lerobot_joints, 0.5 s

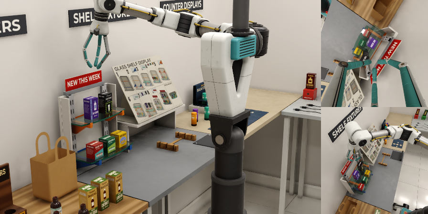R joints 93 23 -75 82 80 -99 54, 709 -82 462, 23 1 -97, 97 7 23, 22, tips 0 -18 199, 15 9 199, -15 9 199. Torso joints 494. Base. Camera -739 1393 837, 57 -77 -27, -80 -59 -1
{"j1.pos": 93.5, "j2.pos": 23.0, "j3.pos": -75.1, "j4.pos": 82.4, "j5.pos": 79.6, "j6.pos": -99.3, "j7.pos": 53.6, "grip.pos": 13, "thumb_x.pos": 0.0, "thumb_y.pos": -17.6, "thumb_z.pos": 199.0, "index_x.pos": 14.8, "index_y.pos": 8.6, "index_z.pos": 199.2, "middle_x.pos": -14.9, "middle_y.pos": 9.0, "middle_z.pos": 199.0, "t1.pos": 494.1, "forward.pos": 0.0, "left.pos": 0.0, "turn_left.pos": 0.0}

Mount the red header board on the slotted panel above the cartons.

{"j1.pos": 93.5, "j2.pos": 22.9, "j3.pos": -75.1, "j4.pos": 82.0, "j5.pos": 79.6, "j6.pos": -99.3, "j7.pos": 53.4, "grip.pos": 13, "thumb_x.pos": 0.0, "thumb_y.pos": -17.6, "thumb_z.pos": 199.0, "index_x.pos": 14.8, "index_y.pos": 8.5, "index_z.pos": 199.3, "middle_x.pos": -15.0, "middle_y.pos": 8.9, "middle_z.pos": 199.0, "t1.pos": 494.1, "forward.pos": 0.1, "left.pos": -0.1, "turn_left.pos": 0.0}
